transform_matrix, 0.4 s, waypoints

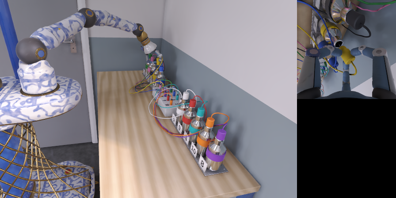R 725 328 184, 59 -7 -80, 80 -8 60, 25, tips 0 -20 132, 18 9 132, -19 10 132. Base. Camera 319 -874 559, 25 85 -47, 97 -25 6
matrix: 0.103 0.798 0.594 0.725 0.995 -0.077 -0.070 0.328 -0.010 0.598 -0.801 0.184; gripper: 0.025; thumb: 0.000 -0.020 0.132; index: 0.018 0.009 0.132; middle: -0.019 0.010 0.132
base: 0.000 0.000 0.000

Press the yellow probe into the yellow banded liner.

matrix: 0.104 0.800 0.591 0.726 0.994 -0.077 -0.071 0.327 -0.011 0.596 -0.803 0.179; gripper: 0.011; thumb: 0.000 -0.016 0.129; index: 0.008 0.004 0.127; middle: -0.008 0.005 0.127
